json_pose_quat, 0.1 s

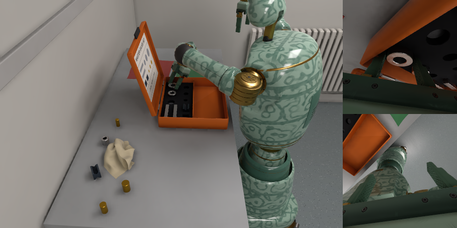R 294 -188 366, 0 0 -100, 0 -100 0, 110. L 571 26 49, 22 45 -86, -90 44 0, 58. Base. Camera -151 1086 861, 45 -64 -62, -83 -56 -2
{"right": {"position": [0.294, -0.188, 0.366], "rotation": [0.000, -1.000, 0.000, 0.001], "gripper": 0.110}, "left": {"position": [0.571, 0.026, 0.049], "rotation": [0.220, -0.512, 0.819, 0.139], "gripper": 0.058}, "base": [0.000, 0.000, 0.000]}

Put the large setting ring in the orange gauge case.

{"right": {"position": [0.294, -0.187, 0.367]}, "left": {"position": [0.570, 0.026, 0.054]}}
